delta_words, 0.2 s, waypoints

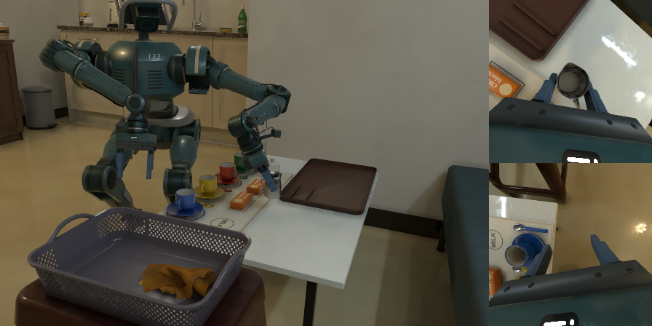R -310 421 1146, -1 94 -33, -100 0 4, 74. L 100 450 1184, 49 87 3, 5 1 -100, 50. Base. Camera 543, 1 31 95, 100 -4 0

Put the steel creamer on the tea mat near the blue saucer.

R right 0 L left 52 down 5 near 36 cw 6 close 6 B500500500
